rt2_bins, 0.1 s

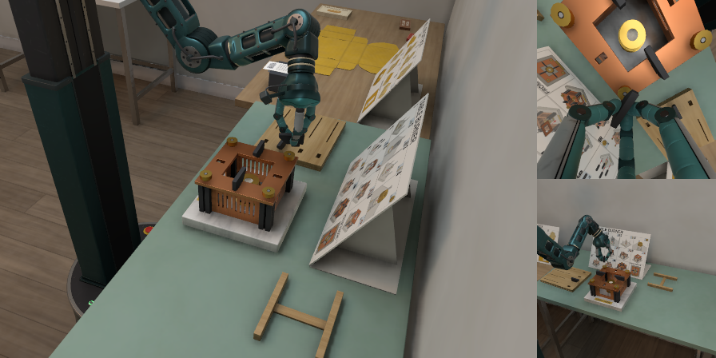R 546 -53 189, -2 -2 -100, -39 92 -1, 5, tips 0 -17 153, 7 4 150, -7 4 150. Base. Camera 758 -937 768, -23 75 -62, 94 33 5

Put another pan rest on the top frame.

0 125 111 128 127 127 107 255 128 128 128 128 128 128 128 128 128 128 128 128
